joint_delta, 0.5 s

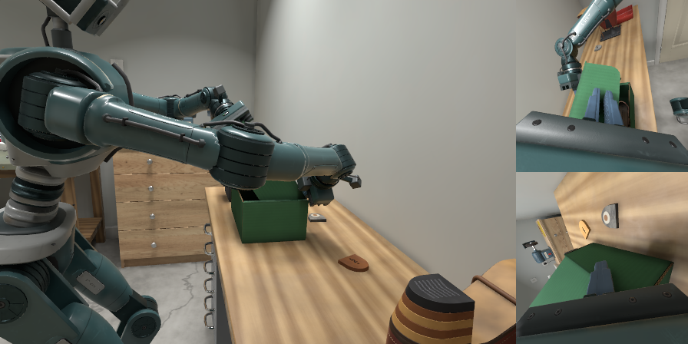R joints 77 32 -88 64 -49 58 17, 582 -73 97, 3 77 -63, -3 -63 -77, 0. L joints 74 42 -72 119 81 -44 140, 435 -25 234, 26 -81 -52, -80 12 -58, 10. Torso joints 366. Base. Camera 176 -849 387, 32 91 -25, 95 -32 3

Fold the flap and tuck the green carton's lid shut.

R500499500500500501499500 L514480511457537486468549 B500500500
